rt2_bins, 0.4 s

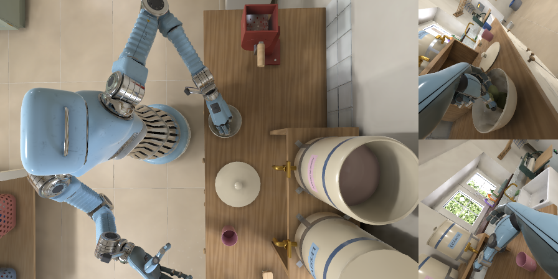R 541 -93 356, 26 96 8, 97 -26 -1, 108, tips 16 23 126, 25 155 127, 7 155 127, -11 156 122, -28 156 103. L 314 365 58, 14 26 -95, -88 47 0, 37, tips 16 -63 127, 25 -117 127, 7 -115 127, -10 -64 58, -22 -62 51. Camera 347 273 1072, -2 -1 -100, 71 70 -2

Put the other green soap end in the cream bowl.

0 128 128 128 128 128 128 0 128 128 128 128 128 128 128 128 128 128 128 128 128 128 128 128 128 128 128 128 130 147 128 138 130 129 119 129 128 120 129 128 128 128 128 128 128
